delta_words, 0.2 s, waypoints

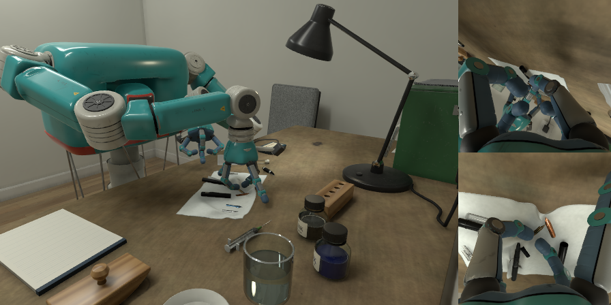R 26 306 660, 0 100 1, -83 0 -55, 7, tips 0 -11 111, 94 0 111, 0 10 111, -92 0 112. L -77 278 797, 11 70 -70, -12 71 69, 6, tips 0 0 123, 20 0 91, 0 -19 91, -19 0 91. Camera 315, 0 31 95, 100 1 0

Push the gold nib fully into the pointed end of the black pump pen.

R right 1 down 3 tipaway 0 open 1t500499500i502500498m500501500r497500497 L right 0 tipaway 0 open 1t500501500i499500500m500499500r501500500
